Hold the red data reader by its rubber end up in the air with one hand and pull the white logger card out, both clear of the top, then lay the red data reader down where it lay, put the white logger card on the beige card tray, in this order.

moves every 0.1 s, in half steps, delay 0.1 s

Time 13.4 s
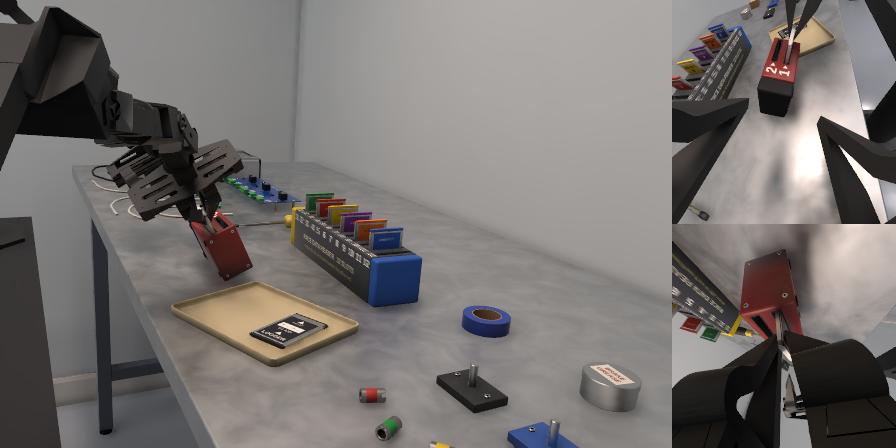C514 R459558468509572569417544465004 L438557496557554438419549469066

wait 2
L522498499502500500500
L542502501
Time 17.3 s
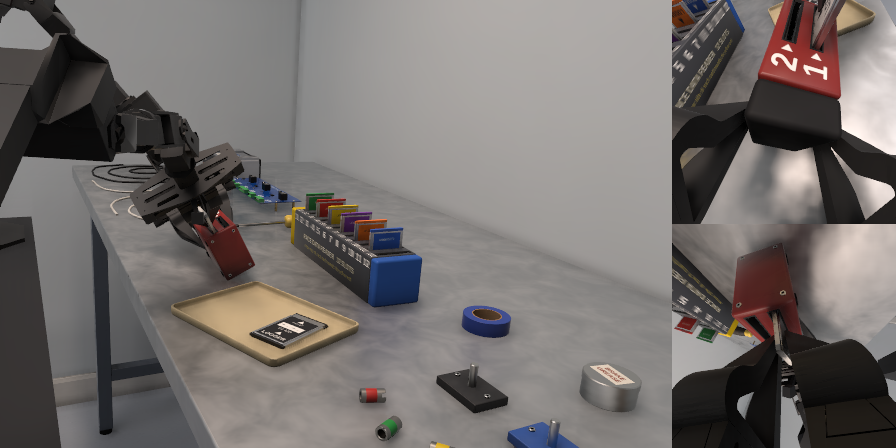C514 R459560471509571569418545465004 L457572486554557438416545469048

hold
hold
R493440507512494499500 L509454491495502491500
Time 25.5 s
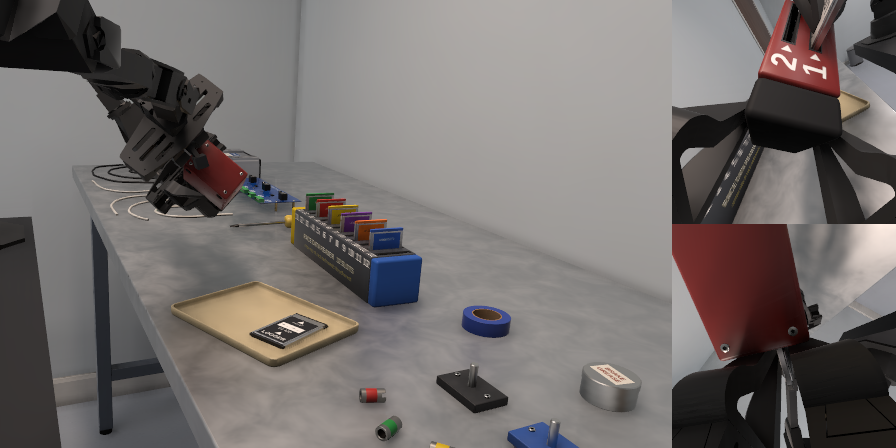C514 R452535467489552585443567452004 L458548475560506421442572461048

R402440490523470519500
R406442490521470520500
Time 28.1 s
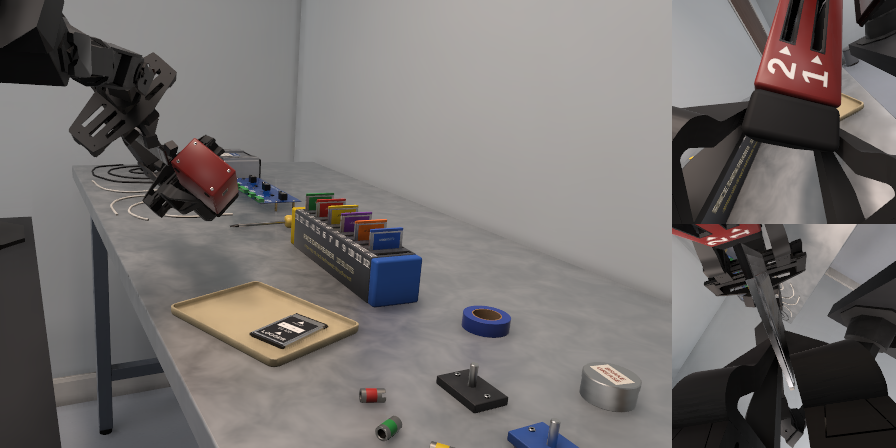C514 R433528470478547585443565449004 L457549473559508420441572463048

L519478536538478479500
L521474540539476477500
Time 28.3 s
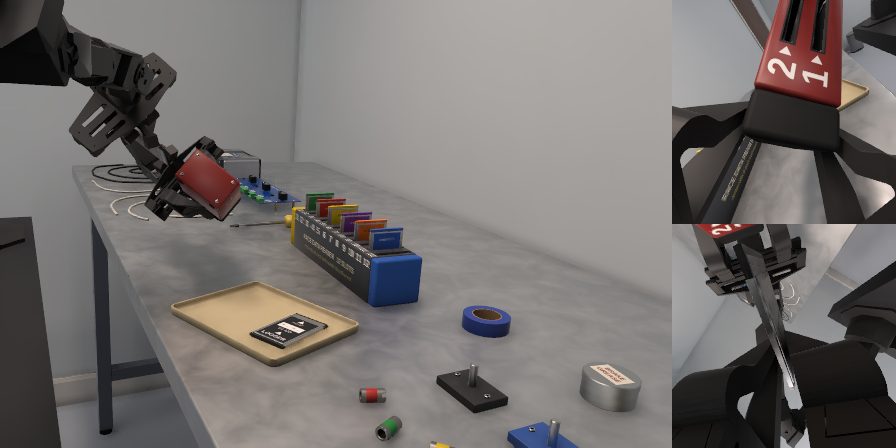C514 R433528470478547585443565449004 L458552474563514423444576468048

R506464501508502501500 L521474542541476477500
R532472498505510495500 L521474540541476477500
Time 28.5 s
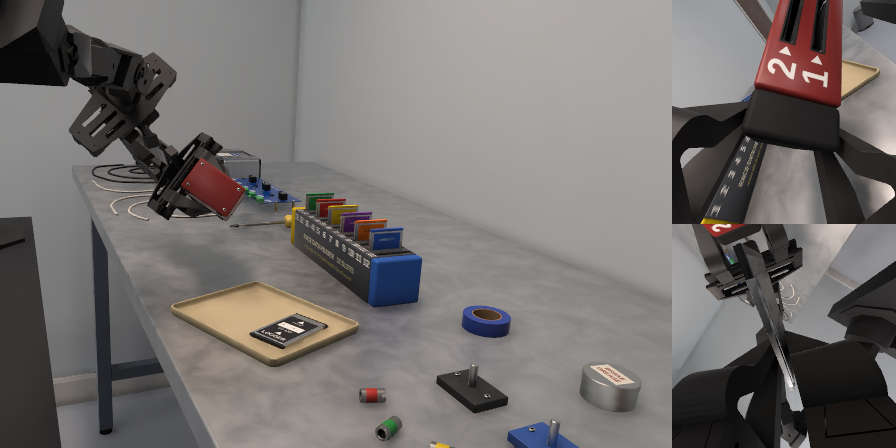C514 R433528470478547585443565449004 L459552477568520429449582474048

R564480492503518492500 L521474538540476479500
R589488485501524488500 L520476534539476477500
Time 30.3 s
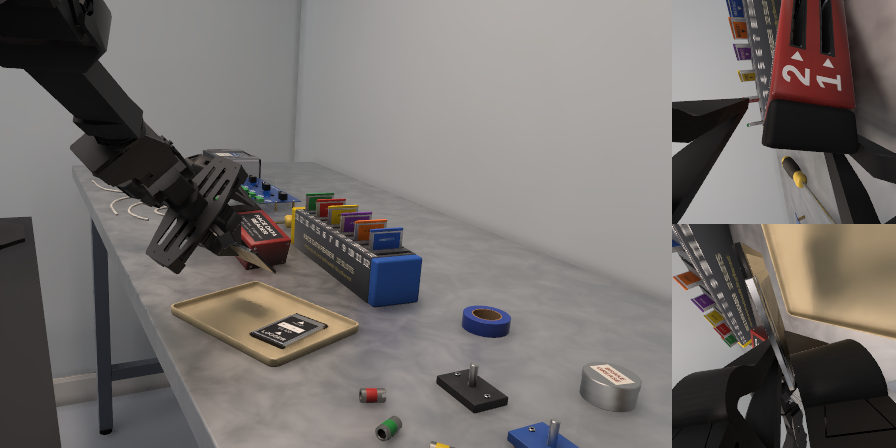C514 R476564444535568564451572450004 L469565499595529491476590535066

L503494494497508504500
L503496496493514511500
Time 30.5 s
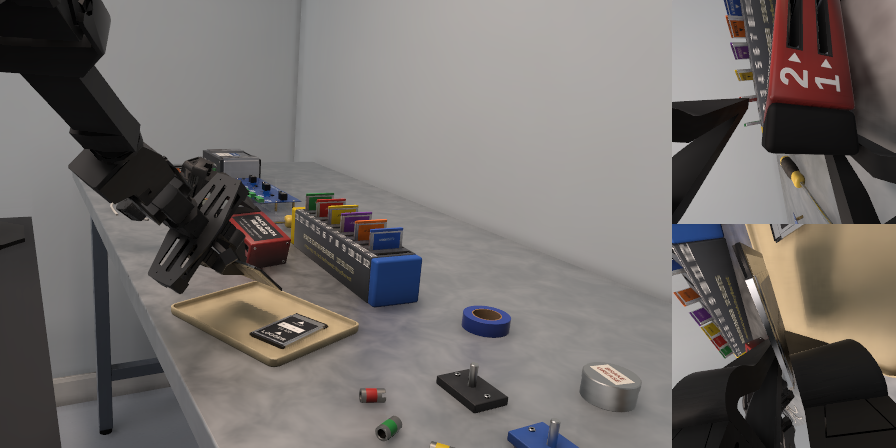C514 R478568440540569560454572448004 L469566499595529491476590535066

L504494503490516515500
L507488511488516516500
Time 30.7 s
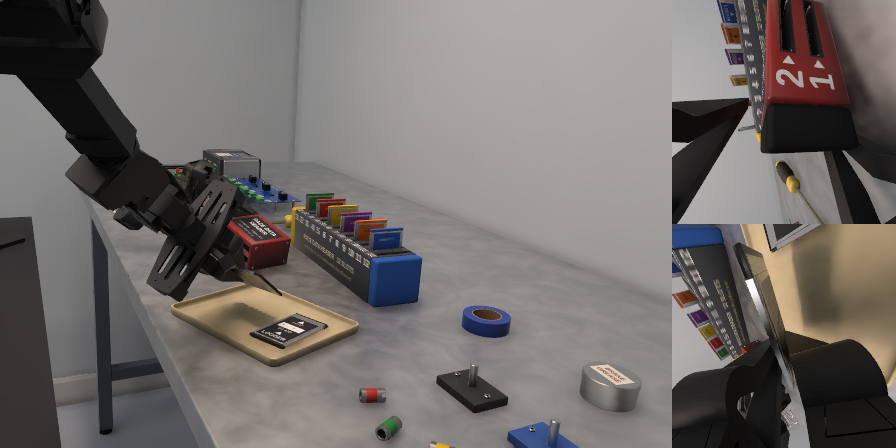C514 R478570439541569559456572446004 L468569497593534487472590534066

L510486513488516516500
L508484517487512510500
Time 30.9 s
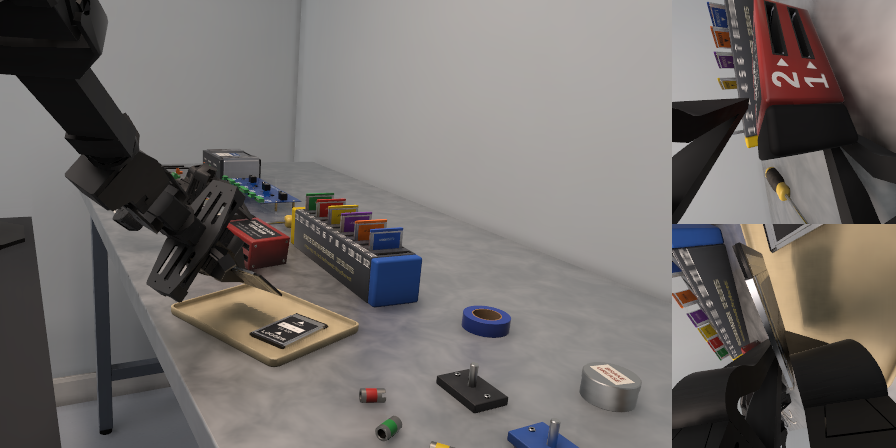C514 R478570438541569559456572446004 L467572498590540481467589531066

L507490523487508506500
L502494530488502501500
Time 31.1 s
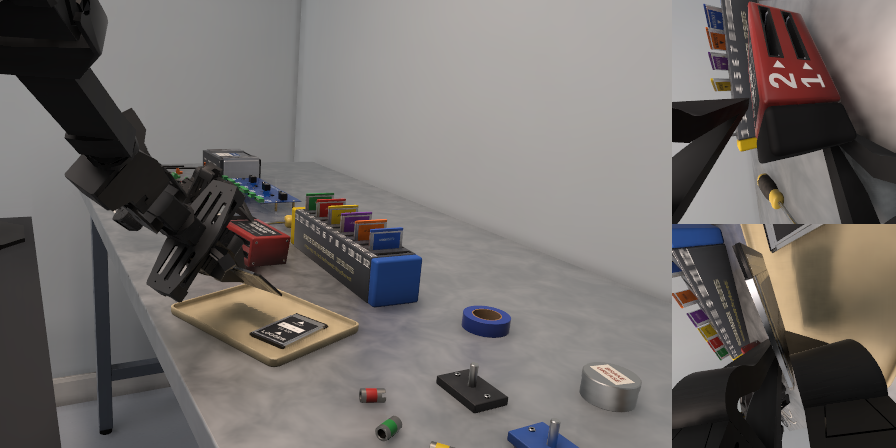C514 R478570438541569559457572446004 L467572498586544475463589528066

L497498537490500499500
L491498543492498499500
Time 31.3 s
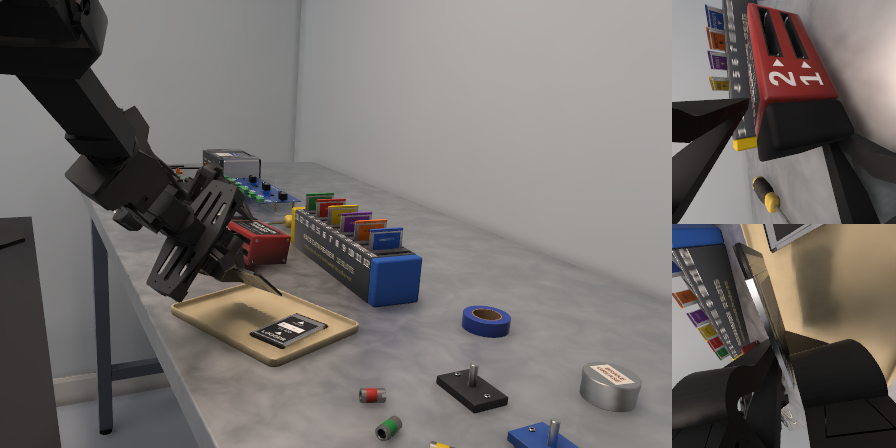C514 R478570438541569559457572446004 L467572499585544472462589525066

L484498550
L479498555
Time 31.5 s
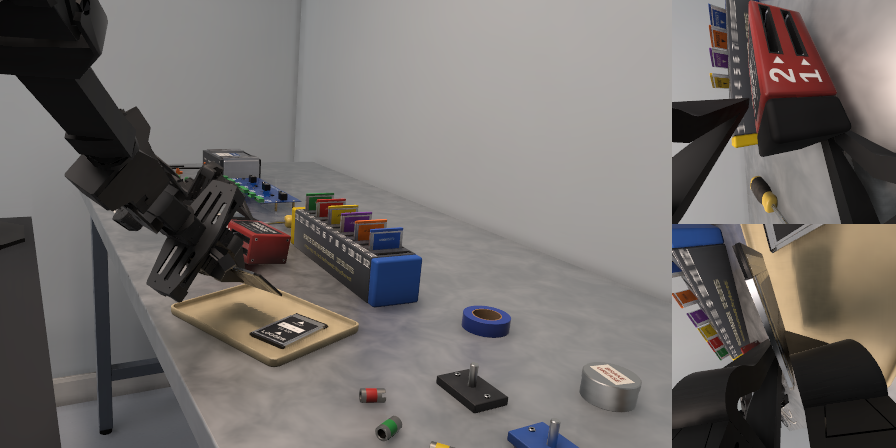C514 R478570438541569559457572446004 L466572501585543470462590523066

L475498556
L478496549
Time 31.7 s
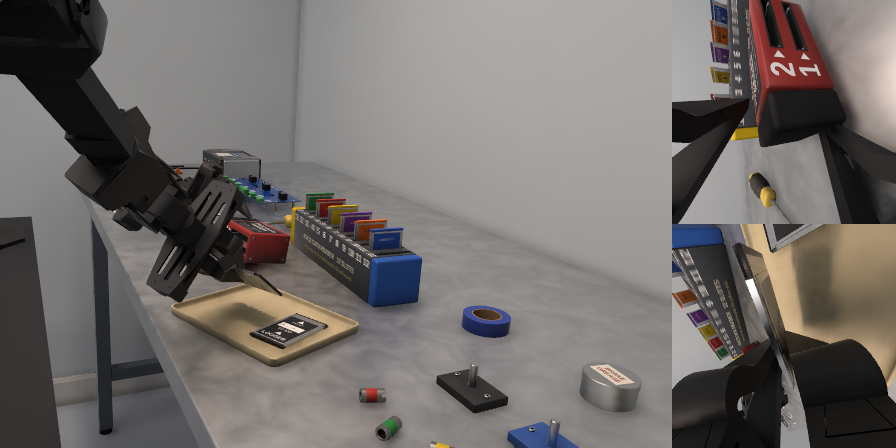C514 R478570438541569559457572446004 L465572503585543469463590522065

L483496540500494500500
L490496531
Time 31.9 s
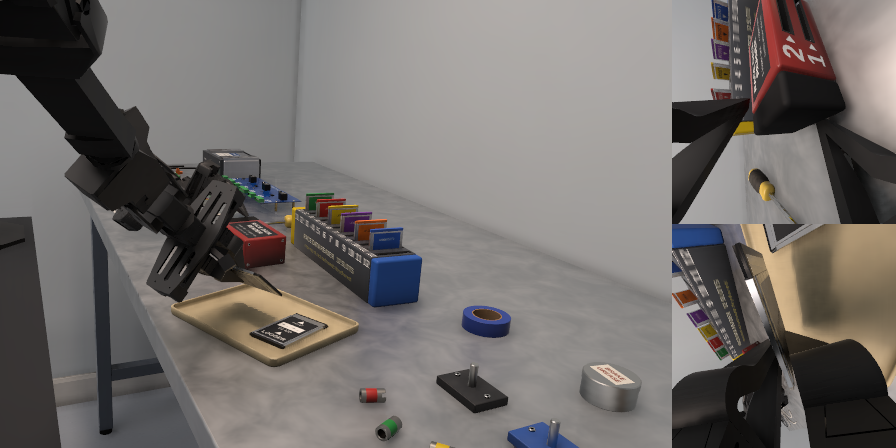C514 R478570438541569559457572446004 L464572505585543469463590522065

hold
hold
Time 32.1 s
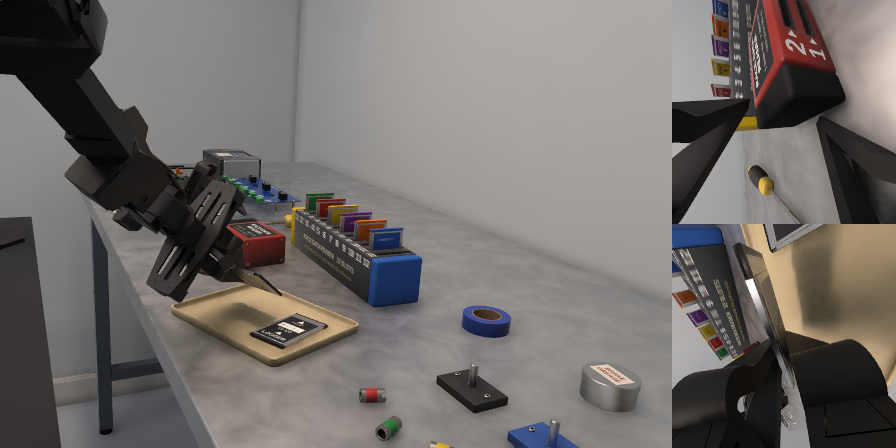C514 R478570438541569559457572446004 L463572507585543469463590521065

R497478523512500501500 L473474528
R500492534514500502500 L452452534
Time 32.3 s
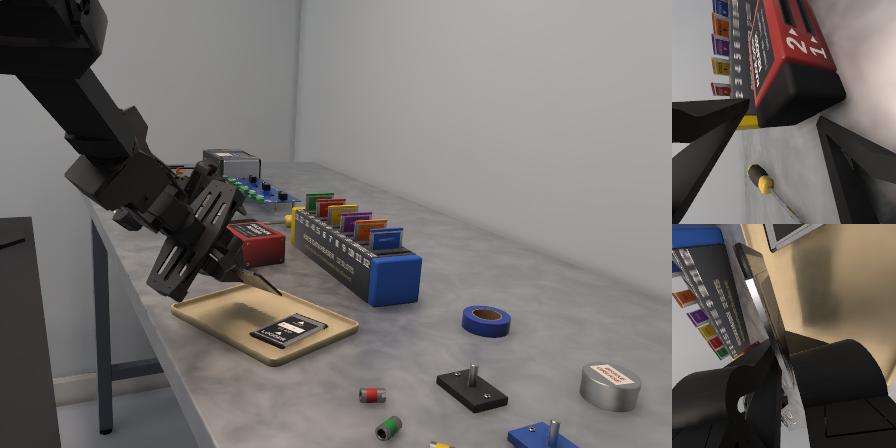C514 R478570438541569559457572446004 L463572507585543469463590521065

R501508538514498502500 L436422538
R504516532 L435396528
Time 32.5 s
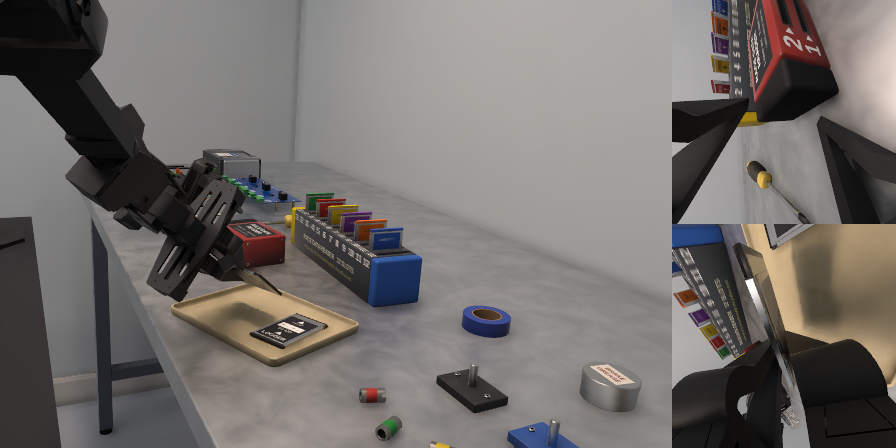C514 R478570440541568561456573448004 L460572509585544470461590521066

R505506524 L434380516
R508492517508500499500 L435378510
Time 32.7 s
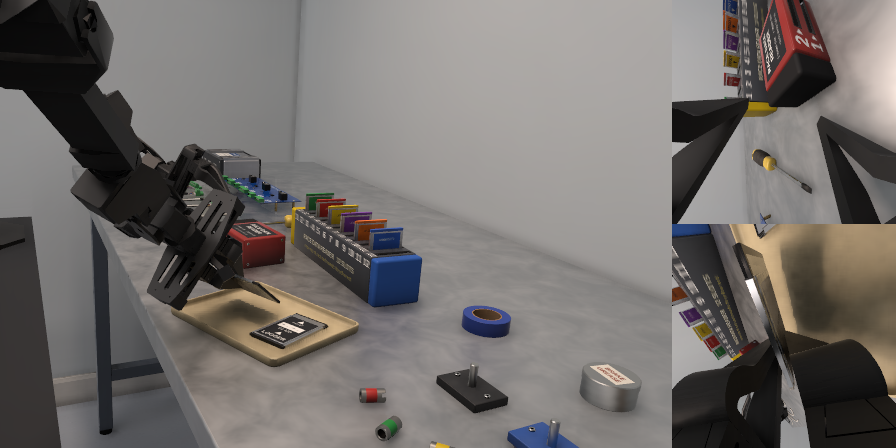C514 R477573442540567562455574449004 L454565511585544471460590520066

L452406506
L472442505
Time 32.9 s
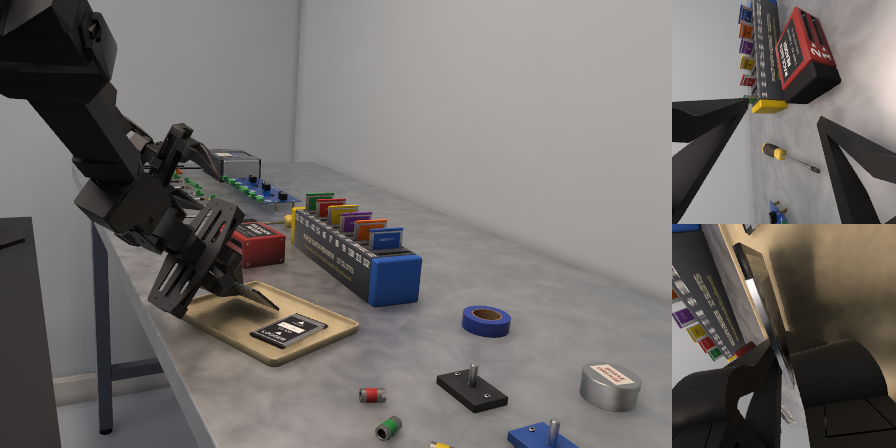C514 R477575442540567562456574449004 L449556512585544471460590519066

hold
hold
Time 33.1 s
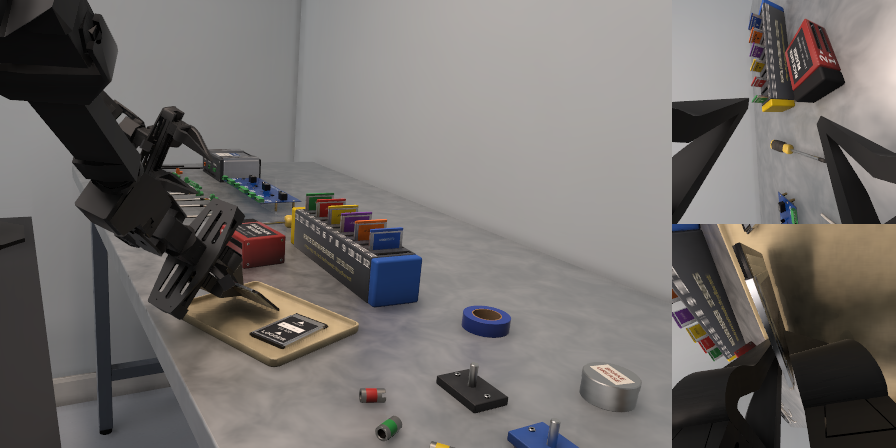C514 R477575442540567563456574449004 L446551512585544471461590520066

R508478501502502498517
R507482493498502496500
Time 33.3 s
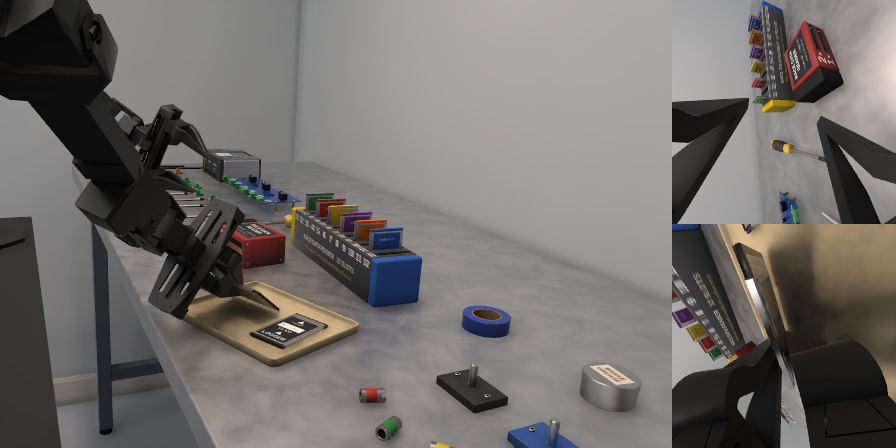C514 R477575442540567563456574449004 L446551512585544471461590521066

R502480486
R494476485
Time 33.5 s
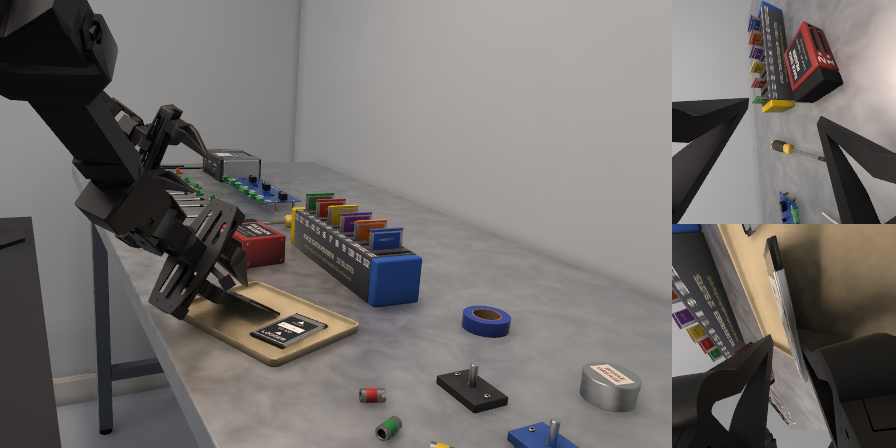C514 R478576442541567562456574448021 L446551512585544471461589521066

R486470482
R477462481
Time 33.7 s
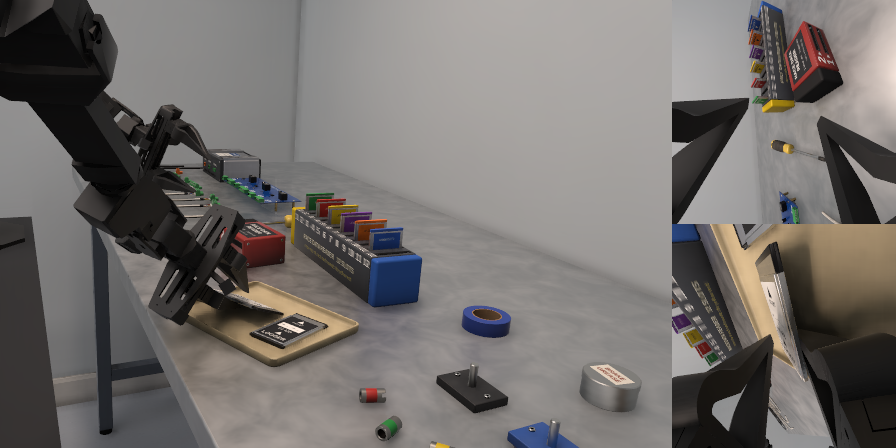C514 R478577440541569560456573447020 L446551512585544471461589521066

R469460478
R465458476
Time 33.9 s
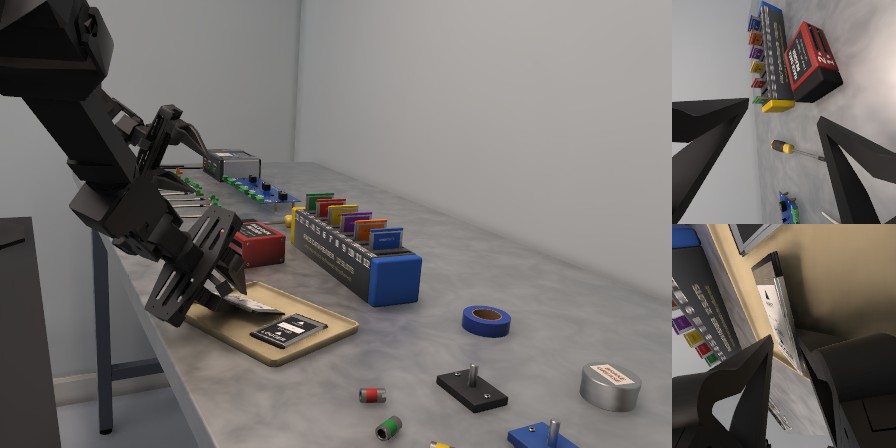C514 R477577438542569559456572447021 L446551512585544471461589521066

R463450476
R463438476
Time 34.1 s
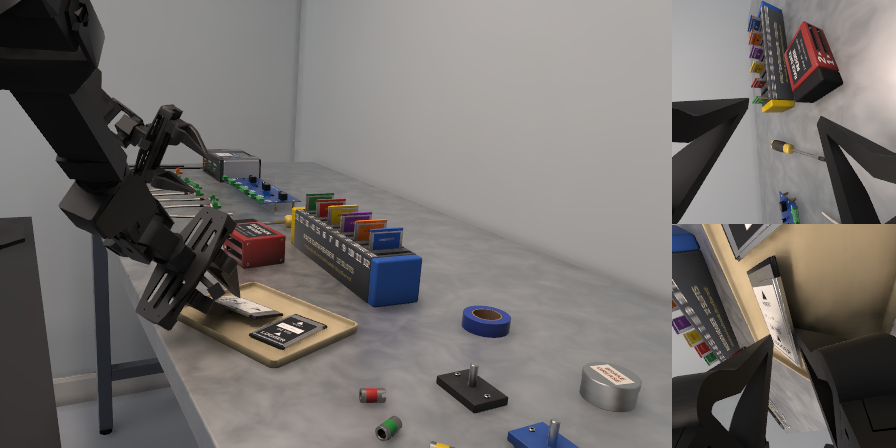C514 R475577435542569559456572447021 L446551512585544471461589521066

R463420476
R467402476510498501540
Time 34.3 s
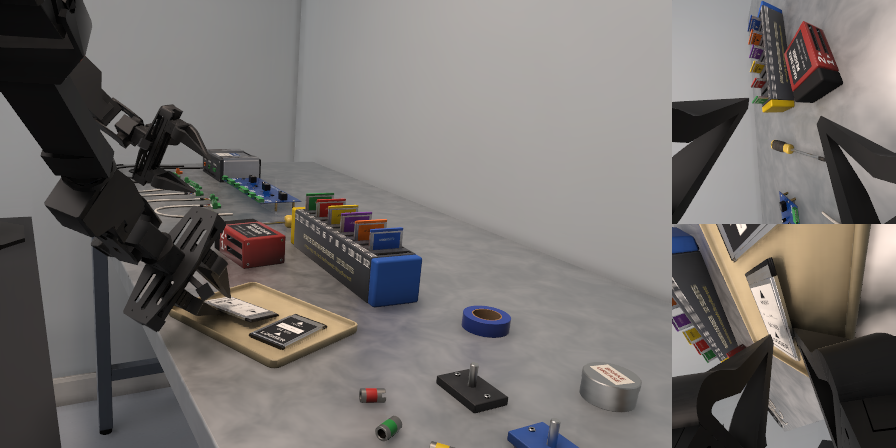C514 R473576433542569559456572446021 L446551512585544471461589521066

R482376486516500500540
R500354496524502501528
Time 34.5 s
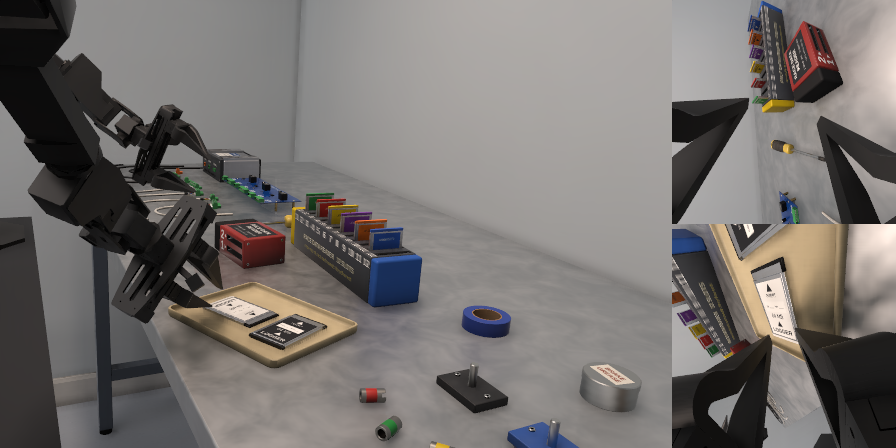C514 R470572430542569559456572447038 L446551512585544471461589521066

R516340502532504500500
R524342499532506500500
